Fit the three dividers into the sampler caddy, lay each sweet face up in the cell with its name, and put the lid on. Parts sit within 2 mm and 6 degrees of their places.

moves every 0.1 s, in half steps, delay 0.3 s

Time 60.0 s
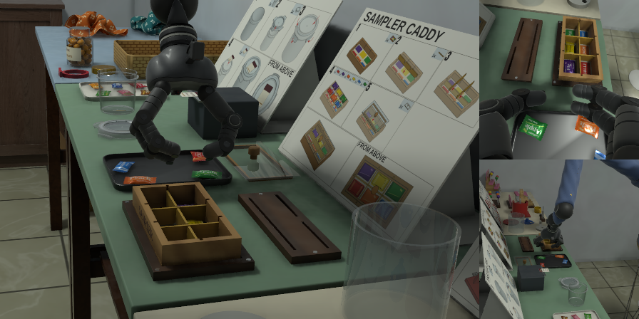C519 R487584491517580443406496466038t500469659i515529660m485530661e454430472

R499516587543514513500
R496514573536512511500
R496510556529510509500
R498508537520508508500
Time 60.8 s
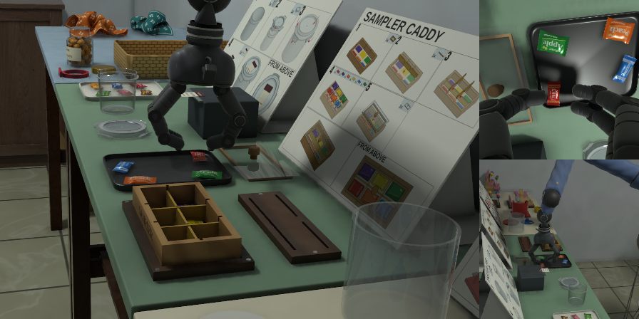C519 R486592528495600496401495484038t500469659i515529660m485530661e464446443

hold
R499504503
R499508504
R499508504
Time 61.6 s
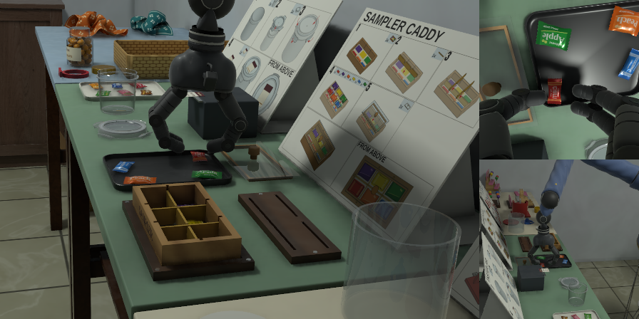C519 R486594530494600499401494485038t500469659i515529660m485530661e465448441

R476498493
R476498493
R476500493
R476500493
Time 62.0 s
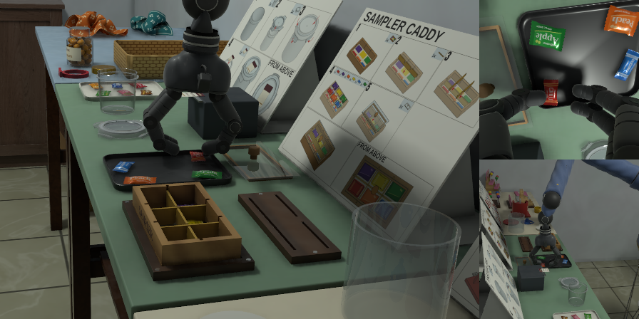C519 R483595529494600499401494485038t500469659i515529660m485530661e465447441

R479498495
R487492498
R498488501
R508490493501500496500
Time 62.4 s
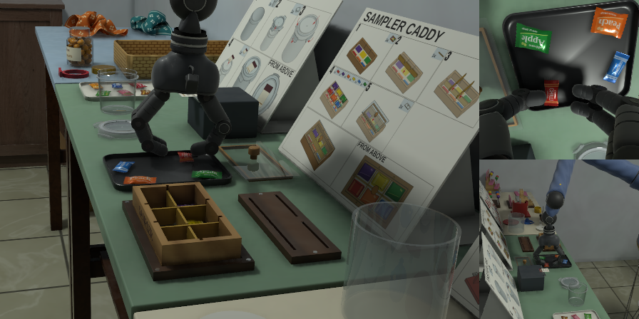C519 R479595527494600499401494485038t500469659i515529660m485530661e464447439

R515496482500500494500
R515498478501500491500
R512498481
R505496490501500496500
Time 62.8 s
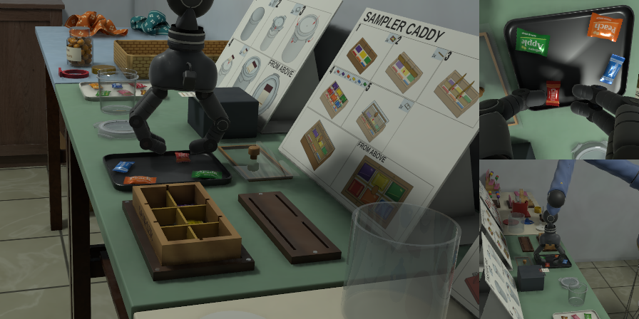C519 R479594526495600500401495485038t500469659i515529660m485530661e464446437

hold
R499498503
hold
hold
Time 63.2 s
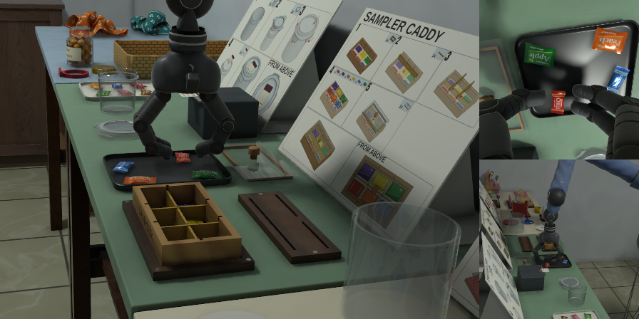C519 R482593522500600501401500485038t500469659i515529660m485530661e463445433

hold
R498498501
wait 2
R500506500500502500500t500506499i500496500m500495499
R502514499t500507499i500495500m500494499
R500514500t500506500
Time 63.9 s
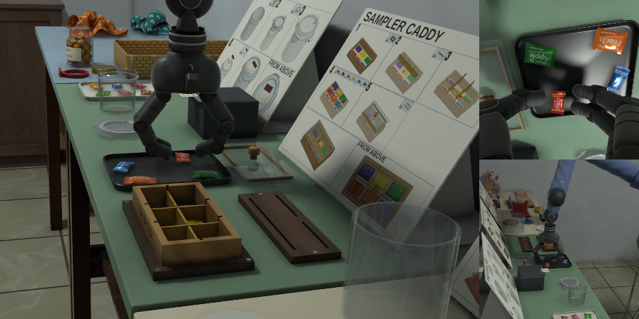C519 R482594522500600500401500485038t500469659i515529660m485530661e463445433

R498508501i500495500m500495500e503504508
Ri500495500m500495500e500500506
Rt500502500i500495500m500495500
R498498501t500503500i500495500m500495500
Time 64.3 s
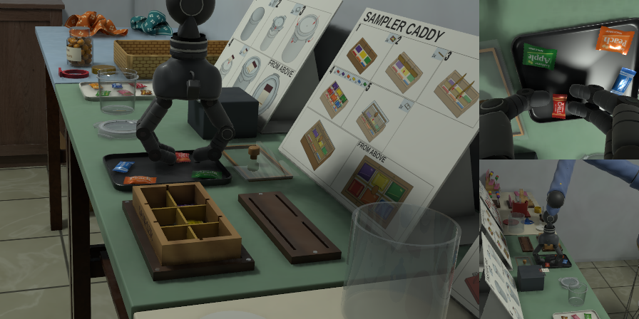C519 R482596522500600500401500486027t500475658i515525660m485525660e464447433

Rt500504500i500495500m500495500
Rt500504500i500495500m500495500
Rt500504499i500495500m500495500
Rt500499499i500495500m500501500
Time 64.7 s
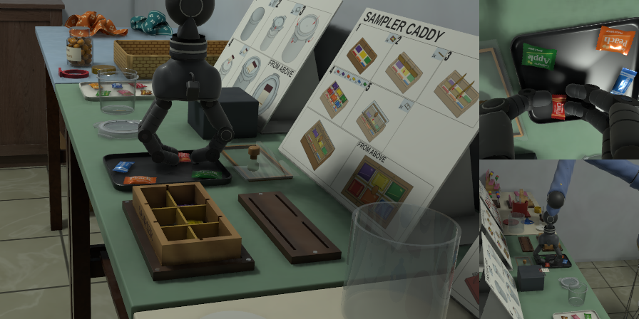C519 R482596522500600500401500486018t500478659i515519660m485519660e464446434

Ri500495500m500500499
Ri500495500
Rt500499500i500495500
Rt500502500i500501500
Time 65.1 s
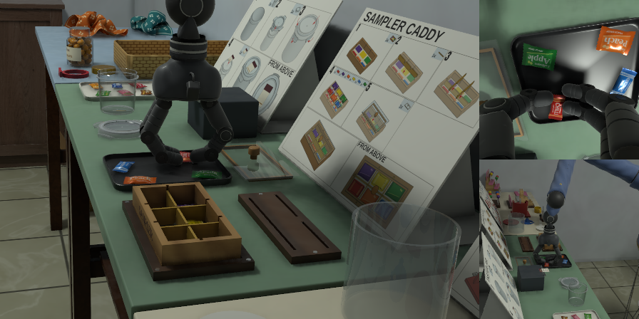C519 R482596522500600501401500486013t500480659i515513660m485517661e464446434

Rt500504499i500500499m500498499
Rt500506500i500498500m500496500
Rt500502500i500499500m500499500
Rt500503498i500498499m500497498
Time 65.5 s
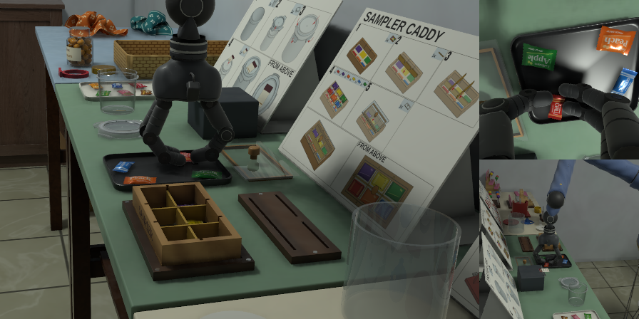C519 R482597522500600500401500486011t500479658i515509660m485517660e464446434

R497496503m500496498
R499492503t500504498i500497499m500495498
R498484501
R497480499500504500500
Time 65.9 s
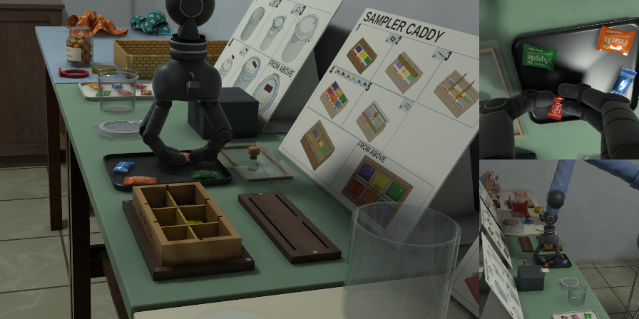C519 R482596522500600500401500486009t500481659i515508659m485517660e464446434

R496480489505520502500
R498482475513538508500
R499480460520556514500
R496478453523570517500e483542360
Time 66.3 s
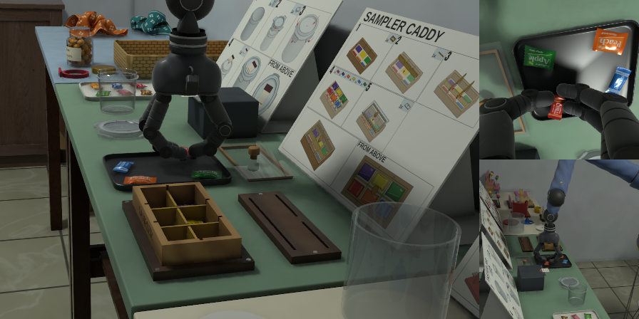C519 R482594522500600501401500487007t500481659i515505658m485518661e463445433

R495476451523576524500e472536359
R494474451523578530500e464542360
R493476450523578534500e457562354
R495474444521580541500e449576350
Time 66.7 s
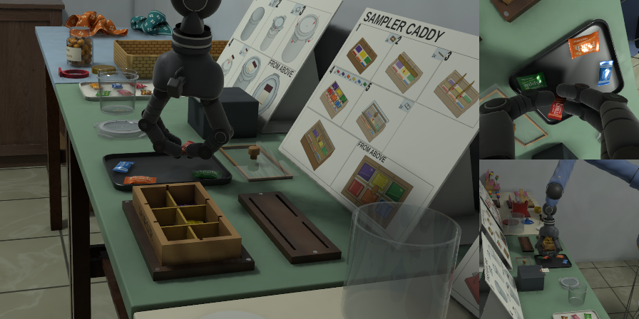C519 R482590513493598517406488532007t500481659i515505658m485518661e461451409

R497472442519582548500e443578361
R496474440519582555500e435580370
R494474441517578560500e431578382
R494472441514576565500e429578396
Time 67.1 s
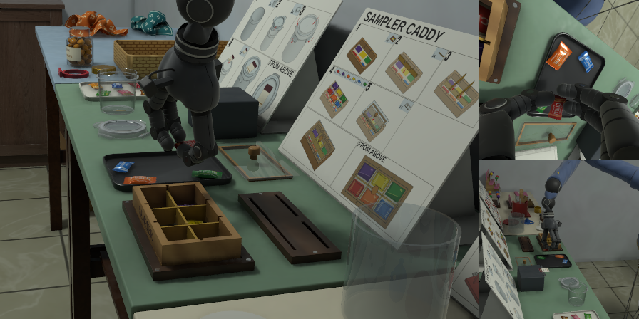C519 R481584502484591539447459574007t500481659i515505658m485518661e452462379

R495474443512572570500e431578406
R495474443511566574500e432576416
R495476443511562579500e432576428
R495476443507556580500e437568442
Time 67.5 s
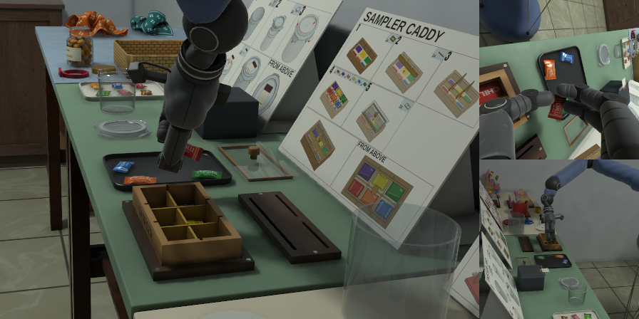C519 R480578489476576561517442579007t500481659i515505658m485518661e437477353

R495482444508546576500e443562452
R492498448506534566500e455556463
R495512455504522547500e468542475
R496520470502512523500e478524486
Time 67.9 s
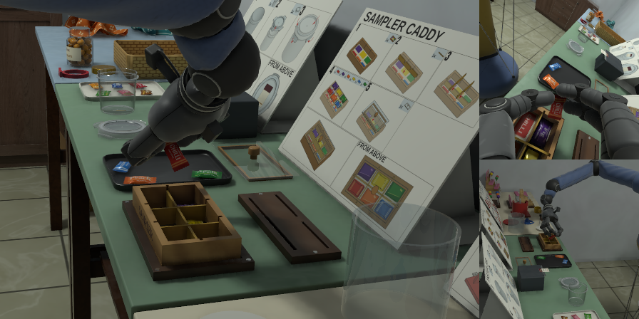C519 R479573477469556577577466555007t500481659i515505658m485518661e423492338

R497518484500504506500t500503499m500494497
R496508495
hold
hold
